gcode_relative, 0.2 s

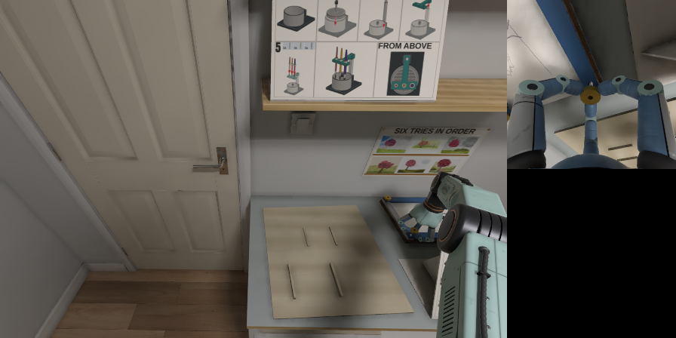R 555 -407 54, 0 -1 -100, -61 79 -1, 21, tips 0 -20 132, 16 9 131, -16 8 132. Base. Camera 56 211 771, 78 1 -63, 1 -100 0

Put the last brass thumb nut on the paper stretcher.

G91 G1 X-0.4 Y0.2 Z-7.5 A0.0 B0.0 C0.0 S5.8
